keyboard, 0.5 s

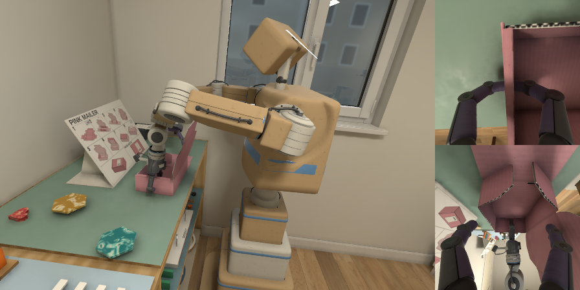R -196 413 944, -8 70 -71, 99 0 -12, 125, tips 0 -63 146, 0 78 144. L -205 503 729, -9 100 1, 12 0 99, 4, tips 0 13 129, 0 -7 130. Base. Camera 530, 3 37 93, 100 -8 0

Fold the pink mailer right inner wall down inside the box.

R> r1 s111 k7 j1 x8 thumb 0 5 0 L> s1 x4 index 0 0 -2
